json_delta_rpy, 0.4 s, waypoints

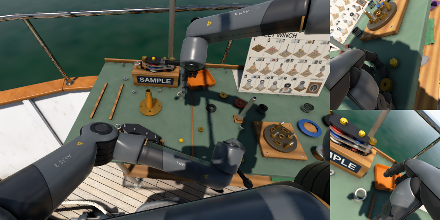R 581 -187 164, 0 0 -100, 91 -42 0, 71, tips 17 -13 122, 29 105 124, 6 44 75, -13 40 67. L 274 -302 2, 2 2 -100, -50 87 1, 19, tips 17 -22 107, 26 -71 109, 6 -44 75, -13 -40 67. Base. Head -10 54. Camera 122 -13 609, 58 -10 -81, -17 -99 0

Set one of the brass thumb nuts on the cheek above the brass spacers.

{"right": {"position": {"x": 0.1, "y": 0.0, "z": 0.2}, "thumb": {"thumb_x": 0.0, "thumb_y": -0.1, "thumb_z": 0.3}, "index": {"index_x": -0.3, "index_y": 0.1, "index_z": 0.0}, "middle": {"middle_x": 0.0, "middle_y": 0.1, "middle_z": 0.7}, "ring": {"ring_x": -0.2, "ring_y": 0.0, "ring_z": 0.1}}, "left": {"position": {"x": -4.7, "y": 1.4, "z": -0.8}, "thumb": {"thumb_x": -0.1, "thumb_y": 0.2, "thumb_z": 0.1}, "index": {"index_x": -0.2, "index_y": -0.2, "index_z": 0.1}, "middle": {"middle_x": 0.0, "middle_y": 0.0, "middle_z": 0.1}, "ring": {"ring_x": -0.1, "ring_y": -0.4, "ring_z": -0.5}}, "base": {"forward": 0.1, "left": 0.0, "turn_left": 0.0}}
